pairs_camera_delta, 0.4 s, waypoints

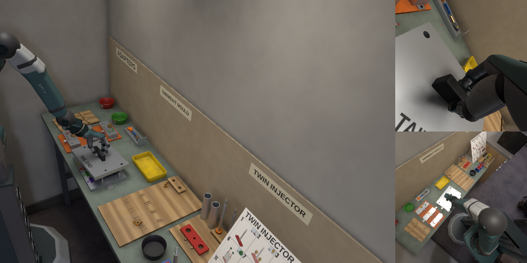R -458 102 1481, 10 94 33, 77 -28 57, 11, tips 15 33 124, 21 59 125, 3 60 124. Base. Camera 1069, 12 -82 -57

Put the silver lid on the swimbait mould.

position x=+0 y=+0 z=+0 rotation rx=-0.2 ry=+0.2 rz=+0.0 grip=-11 thumb thumb_x=+3 thumb_y=+41 thumb_z=-23 index index_x=-2 index_y=-27 index_z=-14 middle middle_x=+3 middle_y=-16 middle_z=-8 | base forward=+0 left=+0 turn_left=+0.0
